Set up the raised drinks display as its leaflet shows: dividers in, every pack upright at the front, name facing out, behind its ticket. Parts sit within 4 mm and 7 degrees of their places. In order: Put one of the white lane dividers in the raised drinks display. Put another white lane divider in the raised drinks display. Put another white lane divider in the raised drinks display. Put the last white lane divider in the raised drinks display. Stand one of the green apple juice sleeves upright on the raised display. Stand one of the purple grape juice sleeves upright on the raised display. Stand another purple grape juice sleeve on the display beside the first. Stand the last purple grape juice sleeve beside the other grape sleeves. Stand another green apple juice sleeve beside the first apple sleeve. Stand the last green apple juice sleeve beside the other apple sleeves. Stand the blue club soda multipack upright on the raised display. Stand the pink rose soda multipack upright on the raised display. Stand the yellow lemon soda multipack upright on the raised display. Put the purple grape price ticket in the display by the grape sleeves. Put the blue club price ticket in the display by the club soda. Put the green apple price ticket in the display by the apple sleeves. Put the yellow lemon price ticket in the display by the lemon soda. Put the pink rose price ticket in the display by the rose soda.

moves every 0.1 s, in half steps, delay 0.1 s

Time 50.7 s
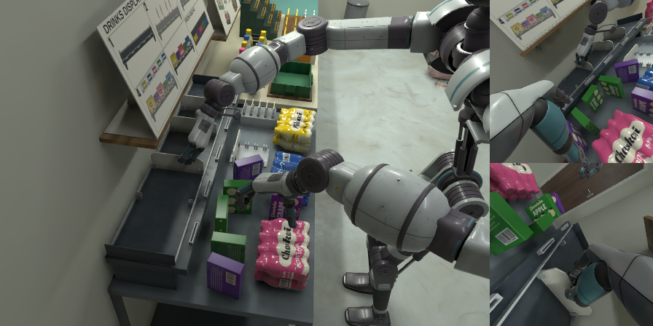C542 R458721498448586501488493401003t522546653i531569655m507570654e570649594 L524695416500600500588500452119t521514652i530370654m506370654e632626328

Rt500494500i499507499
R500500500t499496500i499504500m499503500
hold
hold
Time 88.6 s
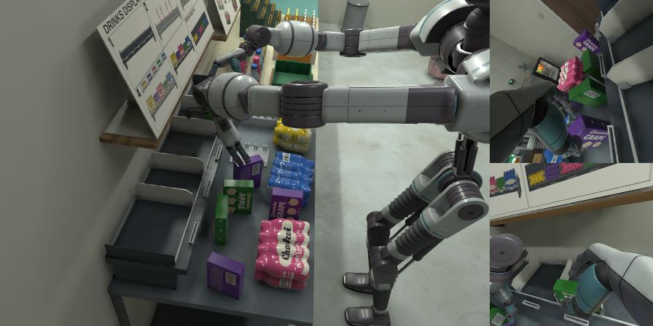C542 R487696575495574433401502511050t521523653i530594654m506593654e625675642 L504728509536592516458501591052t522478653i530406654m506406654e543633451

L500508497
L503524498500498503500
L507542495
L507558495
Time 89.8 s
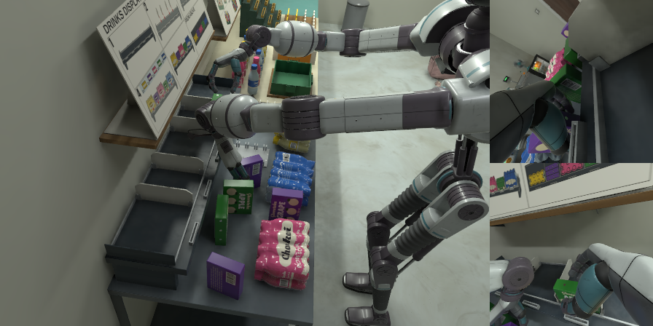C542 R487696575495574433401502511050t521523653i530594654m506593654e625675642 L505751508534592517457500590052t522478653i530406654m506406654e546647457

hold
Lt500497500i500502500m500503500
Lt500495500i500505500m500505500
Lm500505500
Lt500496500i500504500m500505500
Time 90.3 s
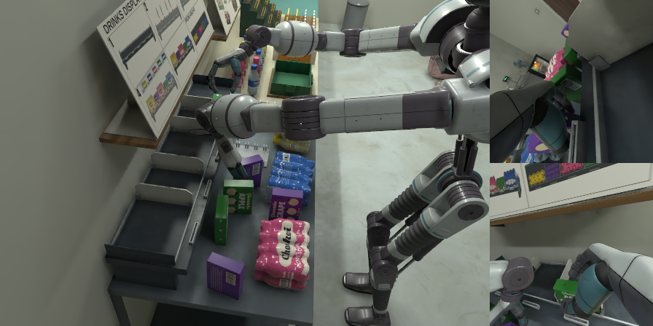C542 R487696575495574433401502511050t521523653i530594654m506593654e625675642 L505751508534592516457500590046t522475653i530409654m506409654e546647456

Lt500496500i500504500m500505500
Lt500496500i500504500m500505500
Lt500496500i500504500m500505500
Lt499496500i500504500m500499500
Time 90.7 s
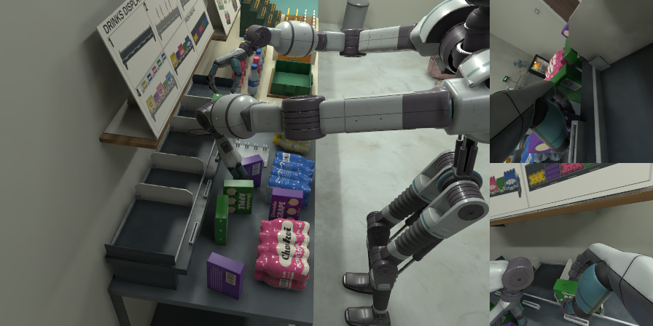C542 R487696575495574433401502511050t521523653i530594654m506593654e625675642 L505751508534592516457500590036t522471653i530414654m506415655e546647456

Lt500497499i500502499m500501499
Lt501483496i500510498m500506498
Lt503470490i500518494m500512496
Lt503464488i500523493m500513496
hold
Li499523493m501514496
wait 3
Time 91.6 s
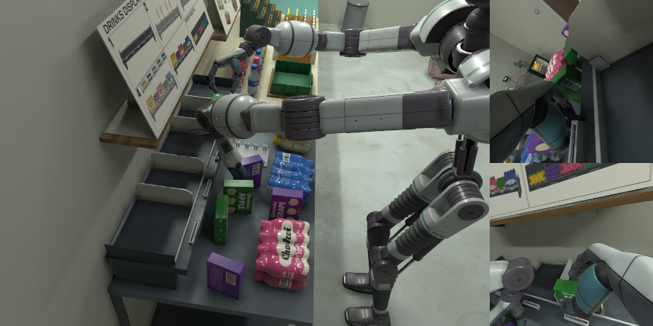C542 R487696575495574433401502511050t521523653i530594654m506593654e625675642 L505751508534592516457500590032t522468653i530416654m506416655e546647456

L500478500
L500454500
L500430497500504503500
L507414495501512504500e485432469
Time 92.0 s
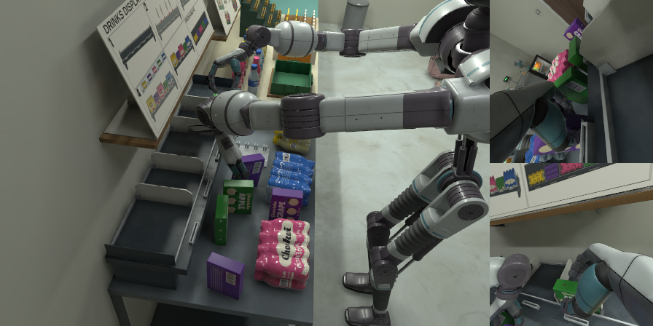C542 R487696575495574432401502511050t521523653i530594654m506593654e625675642 L505743508533593516458500591032t522468653i530417654m506416655e544641452

L513408491499522508500e488418465
L518408487495530511500e491414462
L519414485496534512500e495418465
L516418484496536512500e498420465
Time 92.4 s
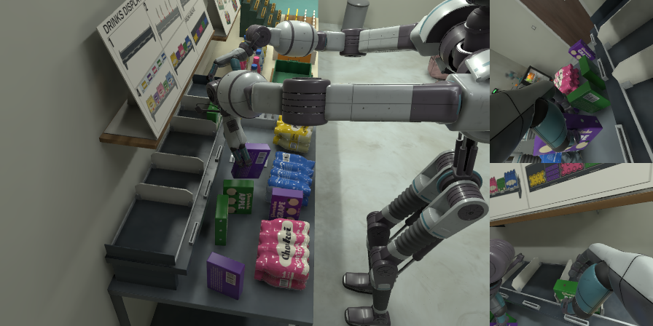C542 R487697575495574432401503510050t521523653i530594654m506593654e625675642 L508725505527596507477499597032t522468653i530417654m506416655e542623444

L509416482498534514500e502418464
L508424480498534514500e505428465
L501426480500534514500e508430463
L498428480500536514500e511432463
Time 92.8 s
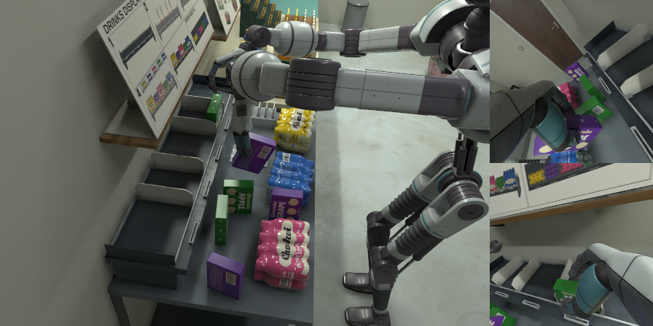C542 R487696575495574432401502510050t521523653i530594654m506593654e625675642 L509708501516599501503499600032t522469653i530417654m506416655e543607436

L496434476501534512500e513436459
L494436477502534513500
L488438476505534514500
L487440475505534514500
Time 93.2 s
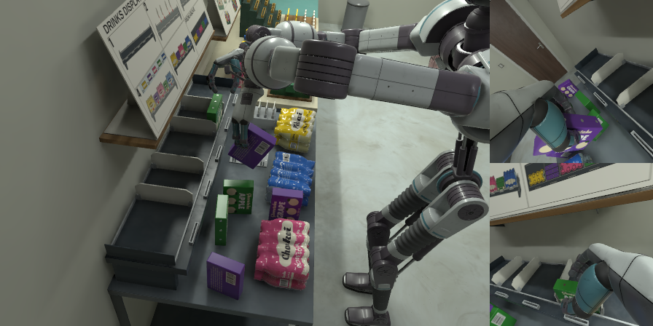C542 R487696575495573432401502510050t521523653i530594654m506593654e625675642 L507695496505600499529499596032t522469653i530417654m506416655e547594426

L484444474505534514500
L482448474506534513500e525458438
L477452474508534511500e529460433
L474456474509536513500
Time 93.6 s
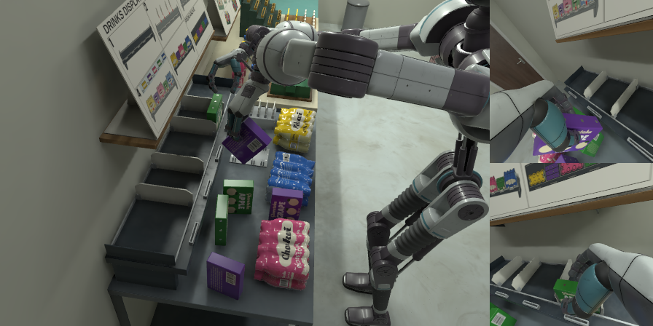C542 R487696575495574432401502510050t521523653i530594654m506593654e625675642 L502685491496600504553499585032t522469653i530417654m506416655e552585412

L473460472509534513500
L471466472511534512500
L466470472512534511500
L463474472512534511500e536504422
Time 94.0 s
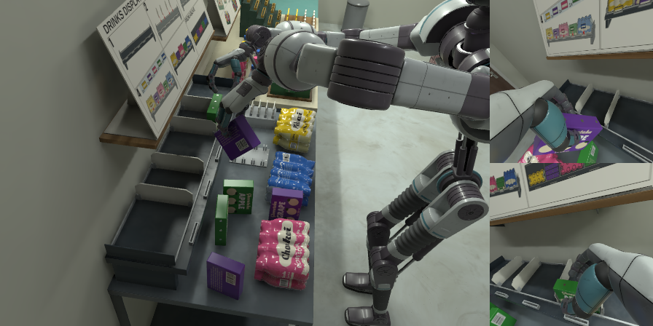C542 R487696575495574432401502511050t521523653i530594654m506593654e625675642 L496678486489598514573499568032t522469653i530417654m506416655e559583396

L462480473514534510500e537510423
L460486474514536510500e537518423
L460490474516536509500e536528426
L458496475516534509500e534532433
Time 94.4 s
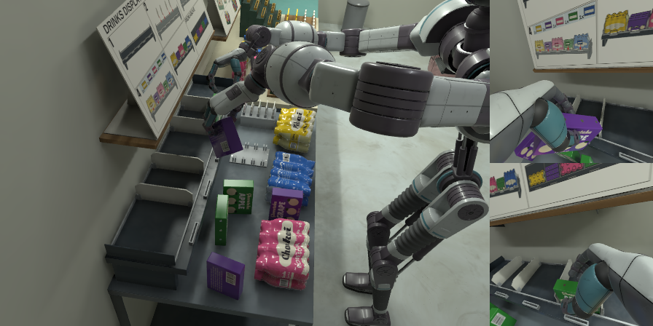C542 R487697575495574433401503511050t521523653i530594654m506593654e625675642 L487675481488596526589498546032t522469653i529417654m506416655e566587381

L454498476517534507500e532532441
L452508477518534505500e526536450
L451516478517534503500e518536463
L450522481517534503500e512534472
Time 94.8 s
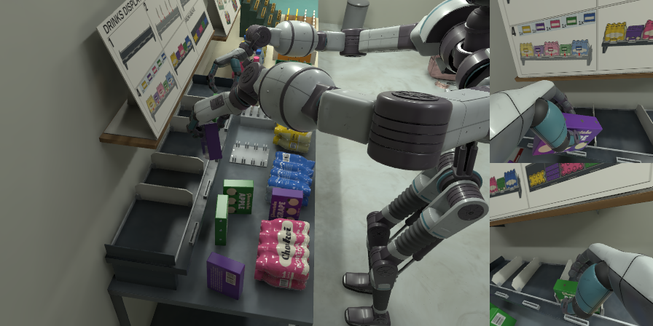C542 R487697575495574433401502511050t521523653i530594654m506593654e625675642 L478676477493592540598498522032t522469653i529417654m506416655e571594371

L448526485518534502500e504530485
L448534485518534502500e495542493
L452534487516530501500e491554497
L458532488514524500500e487554502
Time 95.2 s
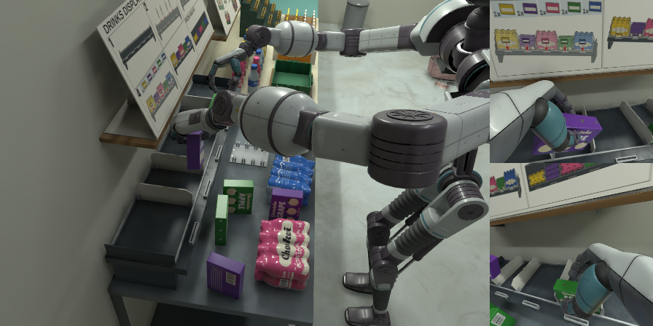C542 R487696575495574433401502511050t521523653i530594654m506593654e625675642 L468683475503586550600498497032t521469653i529417654m506416655e570602369

L468526493512518499500e488548504
L471516496509514499500t504464487m500512495e490538507
L483506500506508501500e493522505
Le497508502
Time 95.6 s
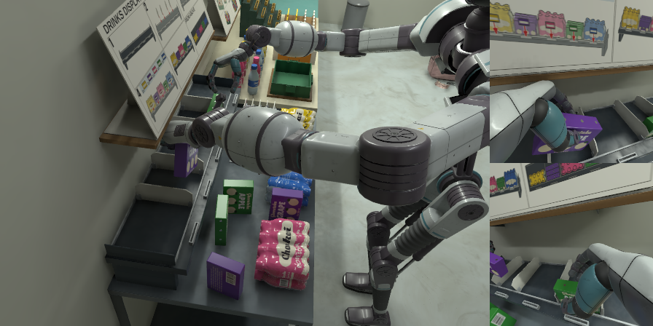C542 R487696575494574433401502511050t521523653i530594654m506593654e625675642 L462687474508583555599499486032t521468653i529417654m506416655e568610370

hold
hold
hold
hold
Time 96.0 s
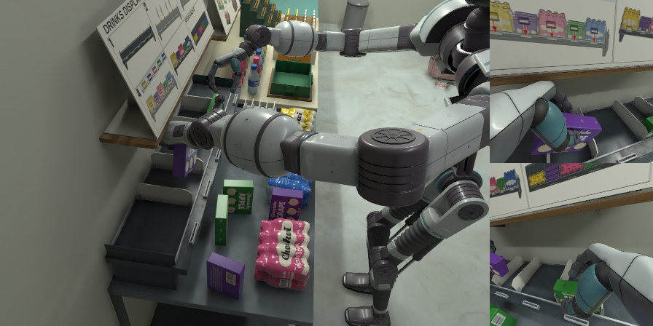C542 R487696575495574433401502511050t521523653i530594654m506593654e625675642 L463687474508583555599499486032t521468653i529416654m506416655e568610370

L500502500506500498500
L499506498512500499500
L499514496519500499500
L498512497523500498500
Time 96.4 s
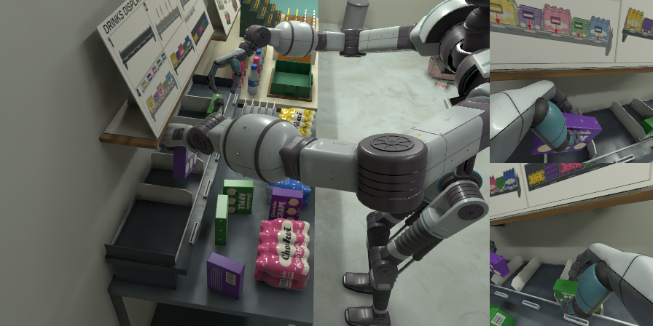C542 R487697575495574432401502511050t521523653i530594654m506593654e625675642 L462688475509578562599500486032t521468653i529416654m506416655e569616368

L498518494527498496500
L497518495529498497500
L498520497530498498500
L498518497530498498500
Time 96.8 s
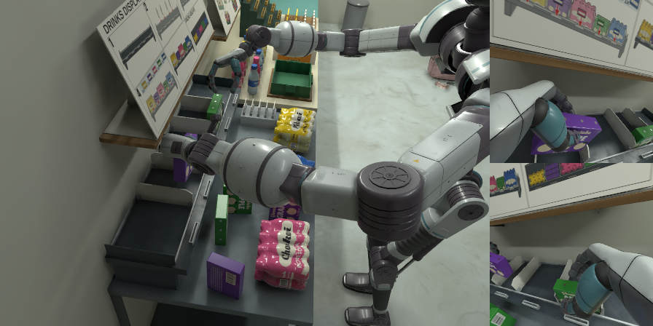C542 R487697575495574433401502511050t521523653i530594654m506593654e625675642 L461692475510564576599500487032t521468653i529416654m505416655e573633365

L498516497528500498500
L498514497523500498500
L499510498519498499500
L500506500513498498500
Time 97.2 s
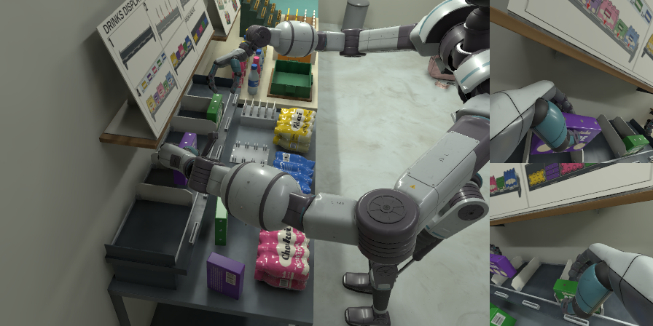C542 R487696575495574433401502511050t521523653i530594654m506593654e625675642 L461695474510551586599501487032t521468653i529416654m505416655e576648365

L502502499507500500500
hold
hold
L501498502
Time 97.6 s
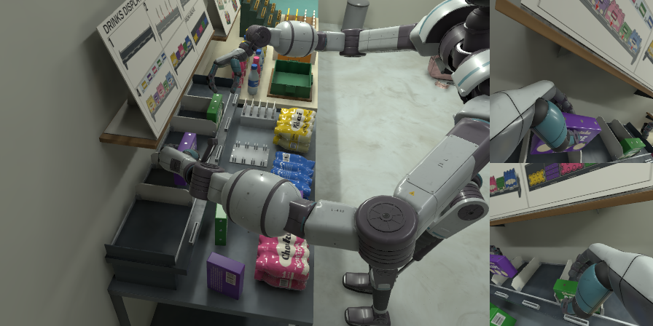C542 R487696575495574433401502511050t521523653i530594654m506593654e625675642 L461695474510548587599501487032t521468653i529416654m505416655e577651365

L501498502502500499500
hold
L499498498503500500500
L498498497507500500500
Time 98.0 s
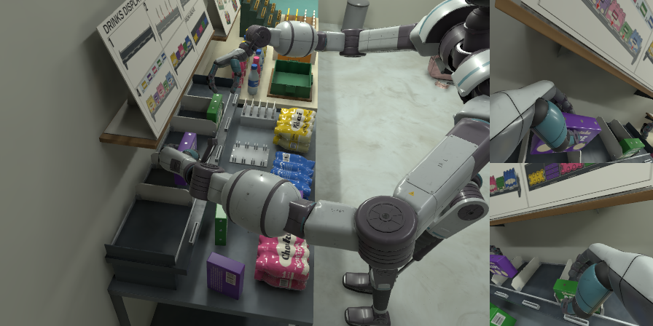C542 R487696575495574432401502511050t521523653i530594654m506593654e625675642 L461695475510547588599501487032t521468653i529416654m505416655e577652365

L498510497
L498528497504500499500e501522509
L494544499503504500500e499540520
L491560501502510499500e496564537
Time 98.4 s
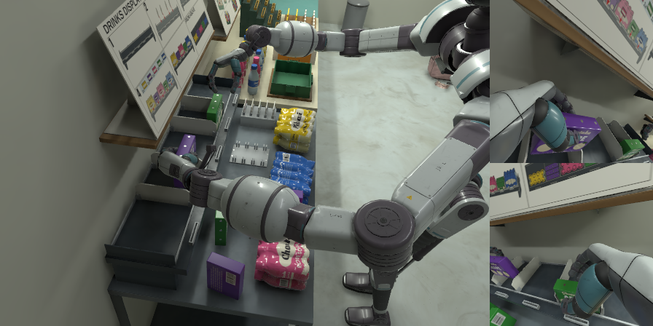C542 R487696575495574433401502511050t521523653i530594654m506593654e625675642 L460701474512544589599502486032t521468653i529416654m505416654e577658368

L491566501502512499500e494564543
L494558499500510500500
L500542497
L510532498
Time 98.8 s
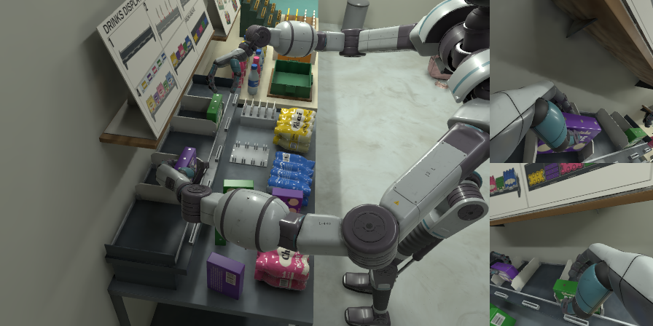C542 R487696575495574433401502511050t521523653i530594654m506593654e625675642 L458713474518544588598501479032t521468653i529416654m505416654e576668375

L516520499
L519506499
L520502501
L517500503502498499500
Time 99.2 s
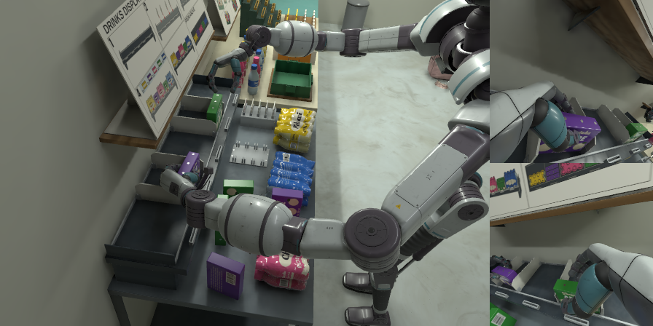C542 R487696575495574433401502511050t521523653i530594654m506593654e625675642 L462716474518544588598501480032t521468653i529416654m506416654e578670373

L511500505502496499500
L508500501500494500500
L510500500500494500500
L510500500500494500500
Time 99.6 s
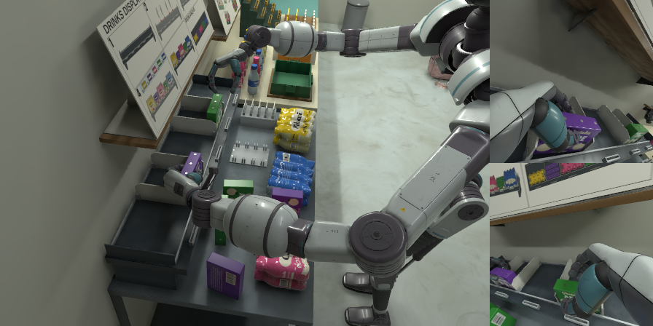C542 R487696575495574432401502510050t521523653i530594654m506593654e625675642 L464716474514544589599501484032t521468653i529416654m505416654e581669371

L509500499500494500500
L508502497500494500500
hold
L502502499500498500500
